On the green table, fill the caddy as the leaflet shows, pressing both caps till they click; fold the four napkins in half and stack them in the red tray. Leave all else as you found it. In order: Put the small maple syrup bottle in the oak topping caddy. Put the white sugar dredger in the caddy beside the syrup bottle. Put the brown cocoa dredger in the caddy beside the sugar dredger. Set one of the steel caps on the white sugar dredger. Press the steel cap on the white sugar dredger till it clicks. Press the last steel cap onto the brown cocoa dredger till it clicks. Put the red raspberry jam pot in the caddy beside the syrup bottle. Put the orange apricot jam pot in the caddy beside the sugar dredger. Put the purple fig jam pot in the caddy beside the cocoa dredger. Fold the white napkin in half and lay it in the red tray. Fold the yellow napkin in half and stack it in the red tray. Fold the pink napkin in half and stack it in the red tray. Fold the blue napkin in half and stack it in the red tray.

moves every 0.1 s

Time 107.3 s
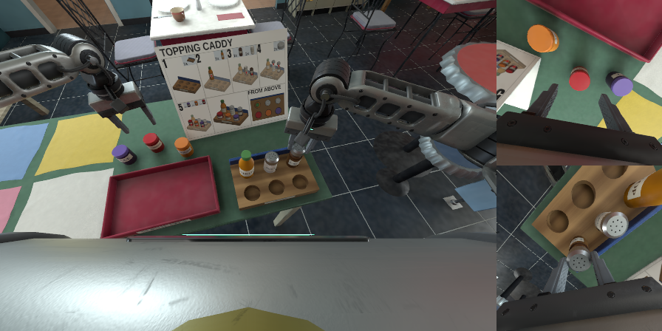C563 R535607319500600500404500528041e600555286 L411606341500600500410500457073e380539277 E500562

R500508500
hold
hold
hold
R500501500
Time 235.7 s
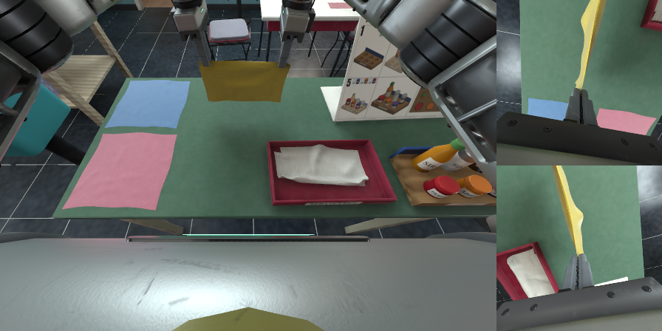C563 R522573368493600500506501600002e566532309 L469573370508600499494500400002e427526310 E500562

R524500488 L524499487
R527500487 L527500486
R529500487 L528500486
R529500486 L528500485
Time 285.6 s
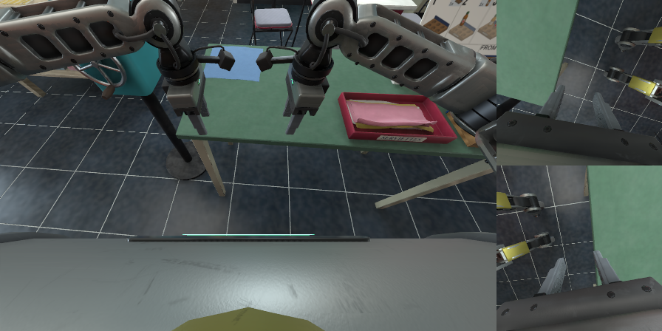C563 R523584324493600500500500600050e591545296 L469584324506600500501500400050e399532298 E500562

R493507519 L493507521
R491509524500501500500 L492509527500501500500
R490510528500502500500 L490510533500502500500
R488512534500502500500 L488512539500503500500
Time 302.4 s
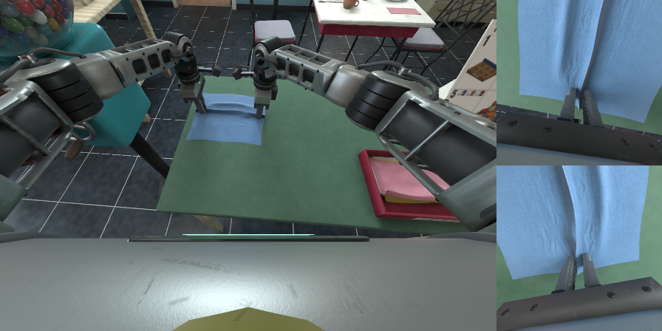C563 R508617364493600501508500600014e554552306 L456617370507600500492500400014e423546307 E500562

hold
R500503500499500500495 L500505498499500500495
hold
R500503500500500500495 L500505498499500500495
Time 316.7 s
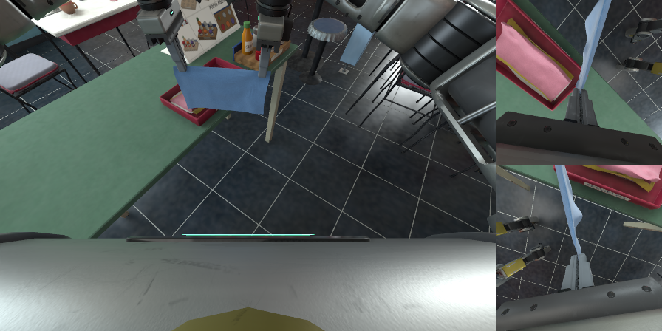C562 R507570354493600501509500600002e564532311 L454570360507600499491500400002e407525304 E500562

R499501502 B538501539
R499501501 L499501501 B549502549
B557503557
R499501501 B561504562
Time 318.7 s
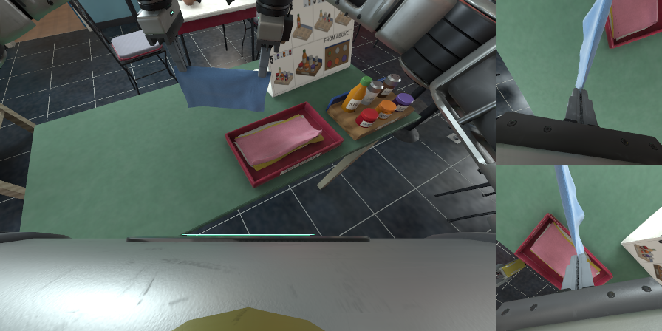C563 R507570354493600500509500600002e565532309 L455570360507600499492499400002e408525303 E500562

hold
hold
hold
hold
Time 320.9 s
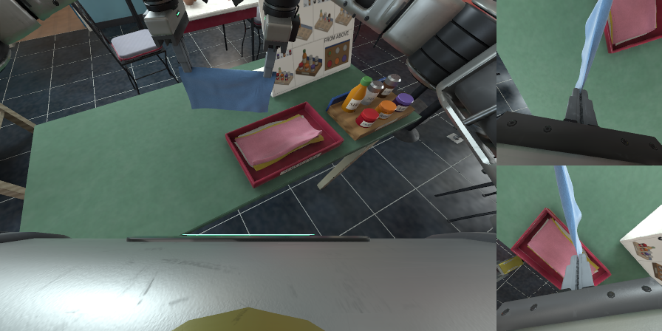C563 R511571354493600500505500600002e568532308 L459570359507600500495500400002e409526304 E500562

R518501507500492500500 L516501491500492500500
R519501509500489500500 L519502488500490500500
R519501512500487500500 L520502487500488500500
R518502513500486500500 L521502486500486500500
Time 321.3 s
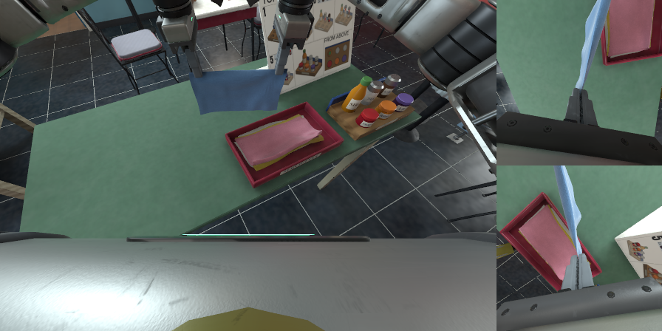C563 R519571358493600499490500600002e572532307 L466571354507600501509500400002e411526305 E500562

R517502513500486500500 L522501485500485500500
R517501512501486500500 L523501485500486500500
R516501512501486500500 L523501486499486500500
R516501511500487499500 L524502487499487500500
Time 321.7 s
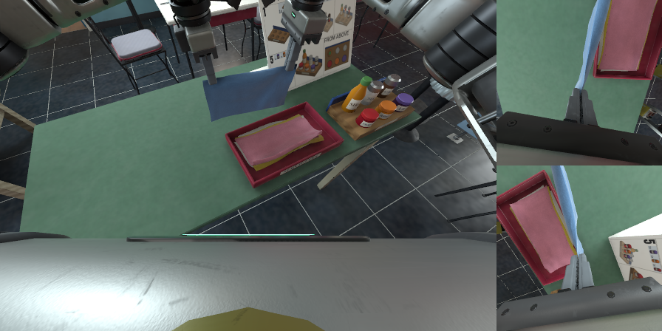C563 R526572363493600498472500596002e572531307 L475572349506600502528501404002e414526306 E500562

R516501509500489499500 L523502489500489499500
R516502507500491500500 L523502491500491499500
R517503503500494500500 L522502492500494500500
R517505499500497500500 L520504493500497500500
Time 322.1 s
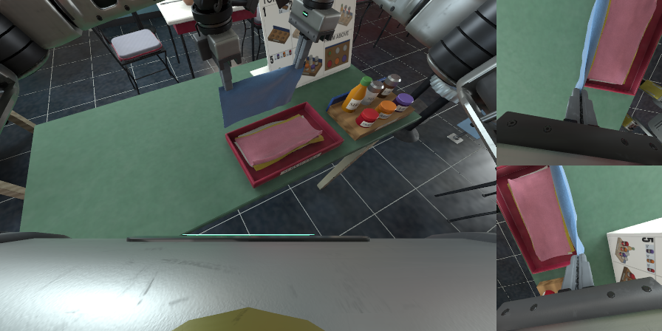C563 R534573366494600497457500590002e574530307 L486573344506600503543500410002e420527308 E500562

R516508495 L517508493500499500500
R513510493 L513511492
R509510492 L510511492
R506510492 L506509493
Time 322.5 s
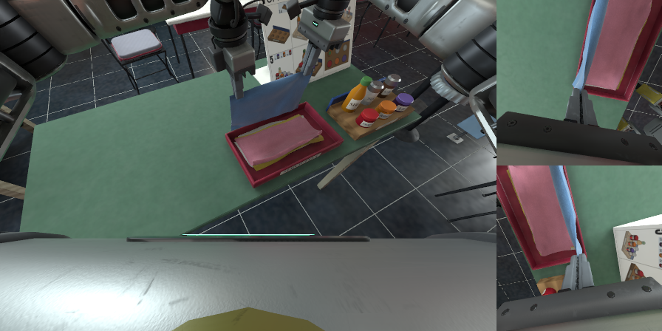C563 R539576363494600497456500590002e580533304 L492577340506600503544500410002e423528309 E500562

R505507494 L504507494
R504506495 L504506495
R504507493 L504507494
R504508491 L504508491
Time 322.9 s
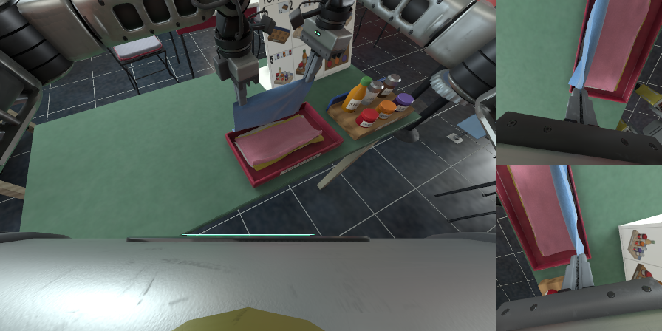C563 R541579361494600497456500590002e584535303 L494579338506600503544500410002e424530309 E500562

R505508490 L505508489
R505508490 L505508490
R505509491 L505508491
R504508493 L504508493
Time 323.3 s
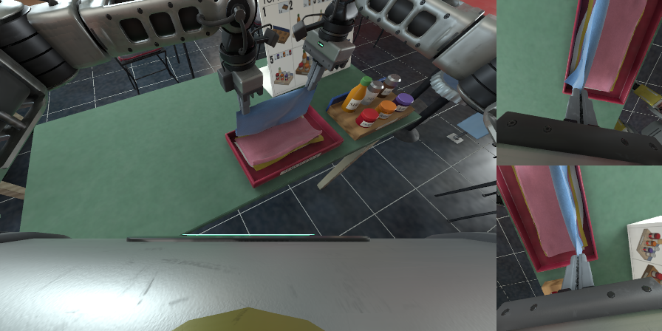C563 R543583357494600497456500590002e589537300 L496583333506600503544500410002e424532309 E500562

R502507495 L502508495
R501507497 L501507497
R501504499500499500500
hold
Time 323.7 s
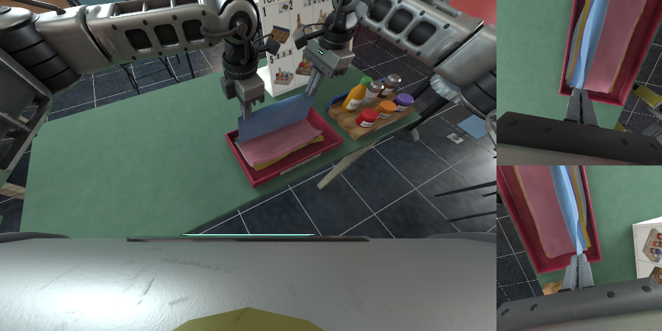C563 R544586355494600497456500590002e590539299 L497586332506600503544500410002e424533309 E500562

R500500500 L500500500
hold
hold
hold
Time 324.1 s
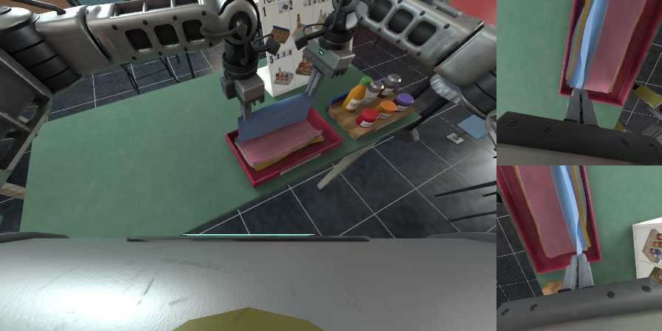C563 R544586355494600497456500590002e590539299 L497586332506600503544500410002e424533309 E500562

hold
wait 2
R499502503 L498502505
R497504505 L495505509
R498507503 L496508506
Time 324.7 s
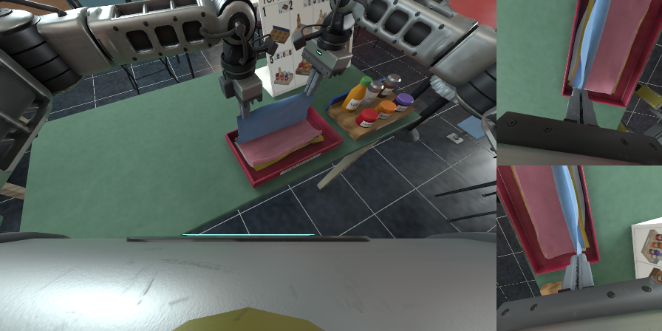C563 R543587356494600497456500590002e589539299 L495587334506600503544500410002e424534309 E500562

R501509498 L500509500
R503509494 L504508494
R504508492 L505507491
R504507492502501501500 L505507491502499501500
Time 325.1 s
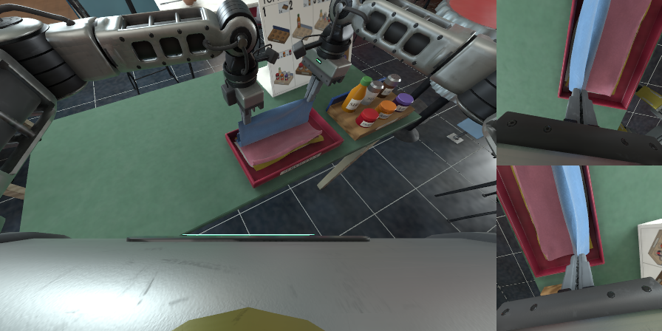C563 R545591354494600497456500590002e591541298 L497591332506600503544500410002e424536309 E500562

R505507491504500502500 L505508490504499502500
R507511487506500503500 L506511487506500503500
R508515484507500504500 L508515484507500504500
R509518483508500505500 L509517482509500505500
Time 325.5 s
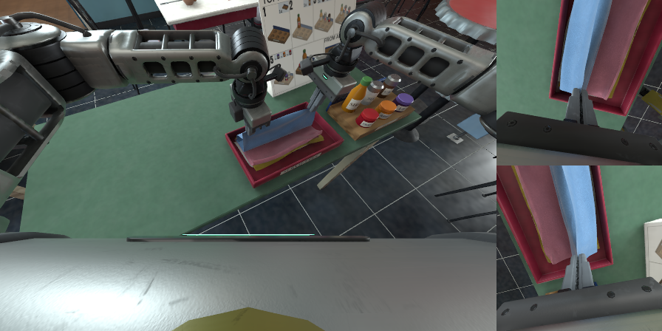C563 R547595349490599505456491589002e599544291 L499595327502599511544509411002e427537309 E500562

R509517482510500505500 L509517482510500505500
R509515482510500505500 L509515482510500505500
R509513482510500505500 L509513482510500505500
R508512484509500505500 L509511483510500505500
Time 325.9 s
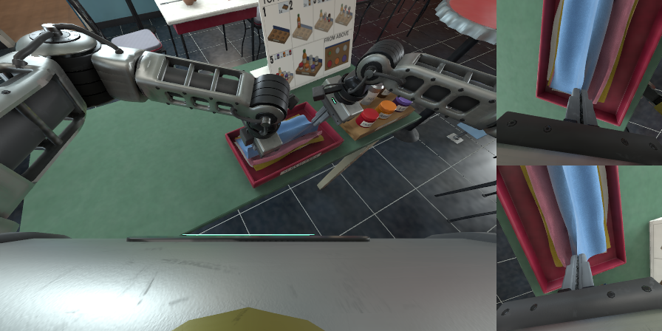C563 R551603340482596522458472586002e610547278 L504603318494596528543528414002e435539310 E500562

R507511485508500505500 L508510484508500504500
R506509487507500504500 L507509487506500503500
R506507489505500502500 L505507490505500503500
R504505492502500501500 L504505492
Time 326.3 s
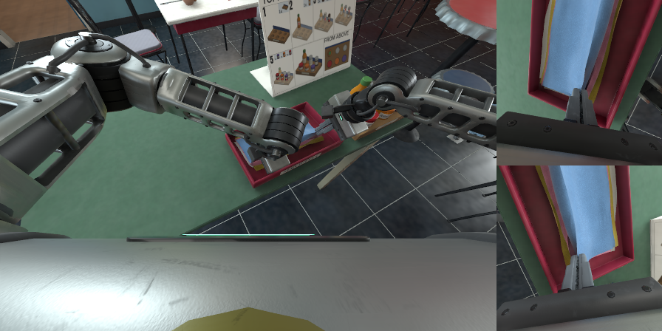C563 R554606335478593531459463583002e617546268 L506606312489592537541538417002e443541310 E500562

R503504495 L503504494
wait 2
R500500500 L500500500
hold
R500501500
R500503499502500501500 L500502499502500501500
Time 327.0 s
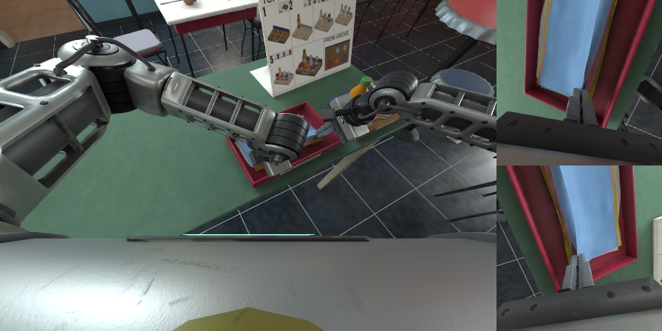C563 R554607334477593530459463583002e617546267 L507607311489593537541537417002e444542310 E500562

R501505498504500502500 L501504498504501501500
R502505497505500502500 L501506498504501502500
R501505498504499502500 L501506498504500502500
R500505499 L501504499
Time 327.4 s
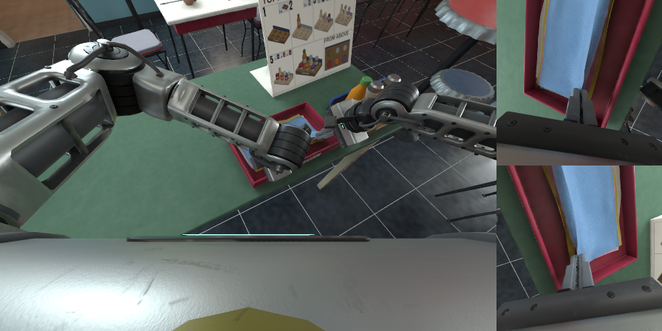C563 R555609333474590536460457581002e619546263 L507609311488590542539543419002e447543309 E500562

R500503500501500500516 L500503499501500500516
L499501500500500500500
R500499500 L500499500
hold
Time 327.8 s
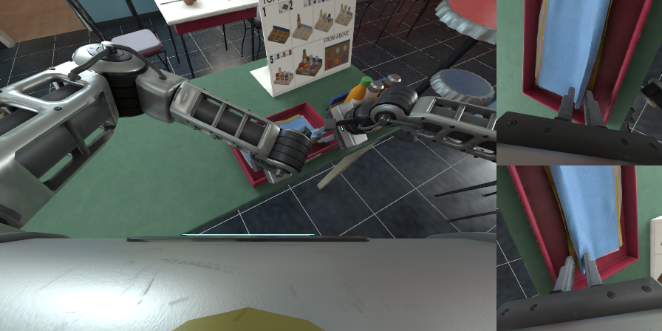C563 R555610333474590537460456580018e619547263 L507609310487590542539544419018e447544309 E500562

R500498500 L500498500
hold
hold
hold
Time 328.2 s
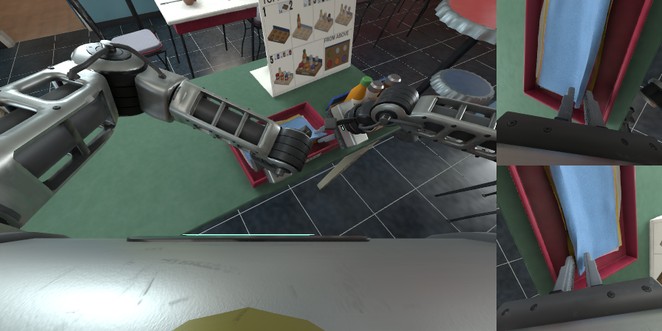C563 R555609333474590537460456580018e619546263 L507609310487590542539544419018e447543309 E500562

R501497499 L501496499
R501493498 L501491498
R501489497 L502486496
R502487496499501500500 L502482495
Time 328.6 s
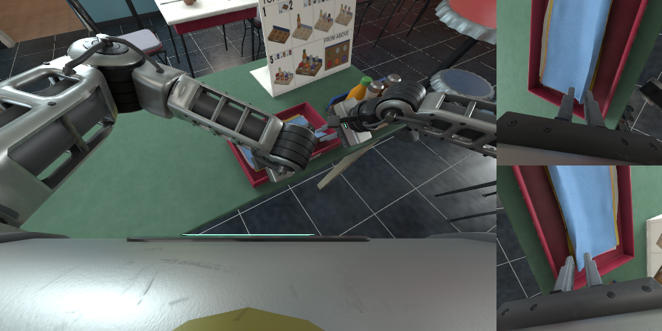C563 R555606332475590537460456580018e620545262 L508604309488590542539544419018e448542309 E500562

R503484496497503500500 L501477494499501500500
R502481496495505499500 L497473493497503500500
R501478497494506498500 L490469494495504499500
R500478498493507498511 L483468496494506499511e476474503
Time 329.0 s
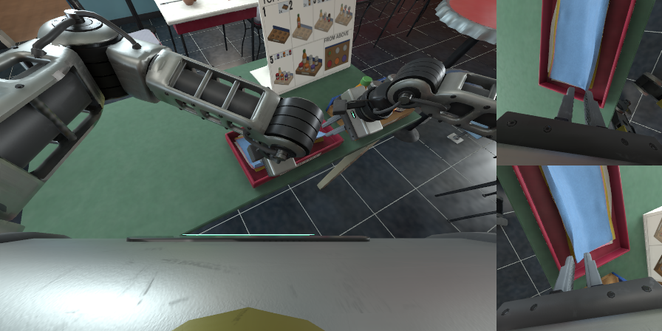C563 R556597331479592532466463586023e620543263 L505592306490592538536539415018e445536311 E500562

R500479499493507499500 L475472499493507499500e465475501
R500480500493507499514 L469478502493507498515e455484497
R501481499493507498500 L464484505492508498500e448490493
R501483496492507498514 L462488507491509498514
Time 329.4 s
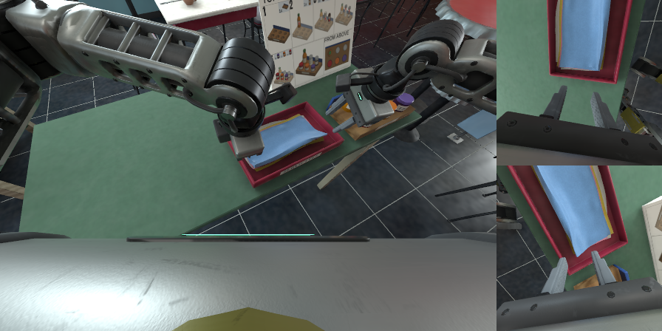C563 R556588330484596523475473593056e618540267 L491583308497596529526528408056e426527310 E500562

R502484493492508498500 L462490508491509498500
R502485490493508498514 L462491508491508498514
R503486489493507498500 L462491507491508499500
R503487488493507498514 L461491507492509499514
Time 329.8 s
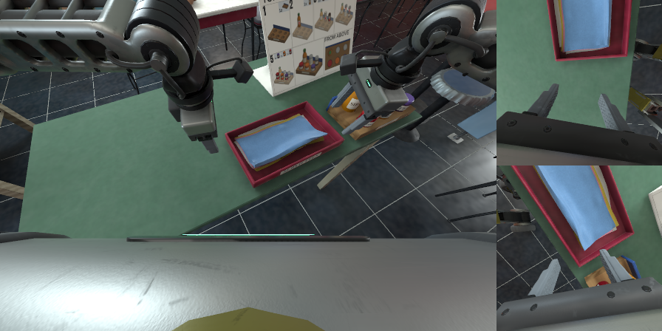C563 R557582326488598514485484598084e617539270 L475578311502599515514515402084e404526301 E500562

R503487486493507498500 L462491508492509498500
R504487485493507498514 L462492508492508498514
R504489485493507499500 L466493507494506499500
R504490486494506499511 L470493506495505500511
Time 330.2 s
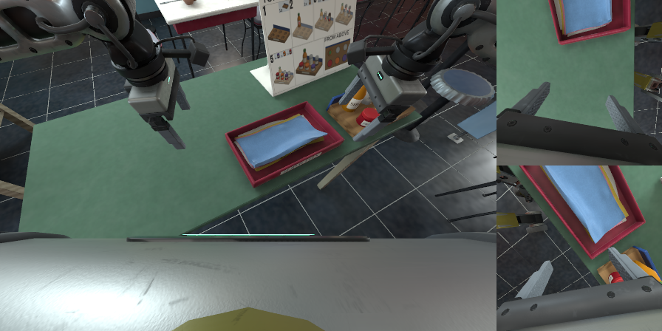C563 R559577320491599506494493600099e618537271 L461575314506600506505506400099e389526290 E500562

R504491488495505499500 L475494505496504500500
R503492489496504499500 L480495504497503499500e488496486
R502493491497502499500 L485496503498502500500
R502495494498501499500 L489497503499502500500
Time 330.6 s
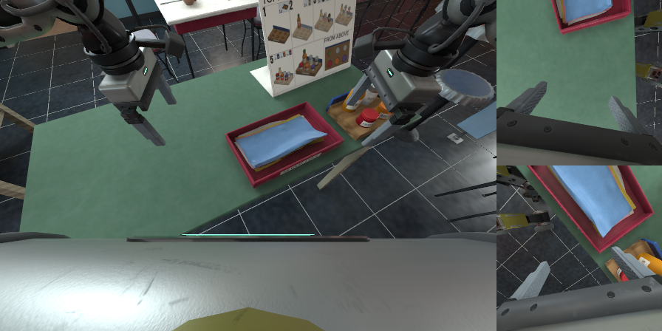C563 R560574315493600501500499600110e618535270 L451573316507600500500500400110e384525284 E500562

R501498497499501500500
hold
hold
hold
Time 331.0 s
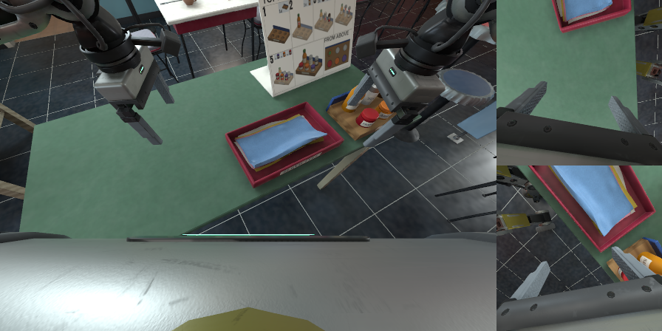C563 R560573314493600500501500600110e618535270 L450573317507600500499500400110e383525283 E500562

hold
hold
hold
hold
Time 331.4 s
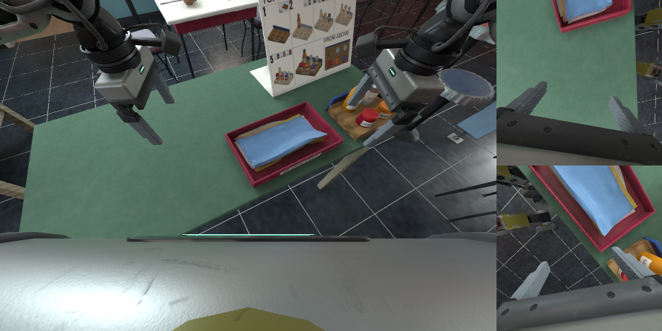C563 R560573314493600500501500600110e618535270 L450573317507600500499500400110e383525283 E500562

hold
hold
hold
hold
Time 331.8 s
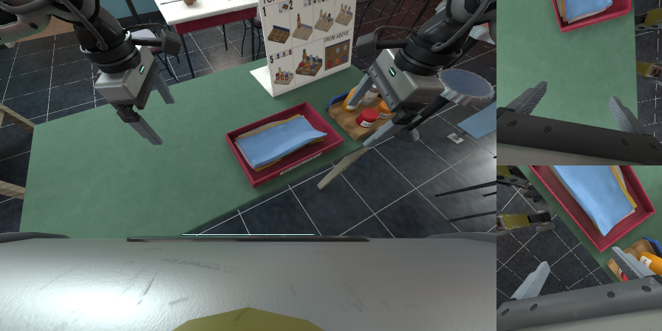C563 R560573314493600500501500600110e618535270 L450573317507600500499500400110e383525283 E500562

done
